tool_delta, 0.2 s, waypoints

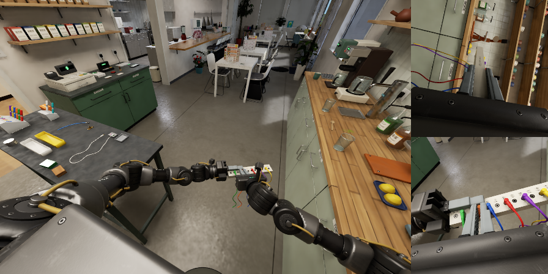R 175 567 398, -5 51 86, 100 -1 7, 6. L 172 595 429, 100 -1 8, -1 -100 0, 19. Head 24 41. Camera 726, 0 66 75, 100 0 0

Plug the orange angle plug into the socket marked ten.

R509500495502501501494 L500498499500500500481 E502499
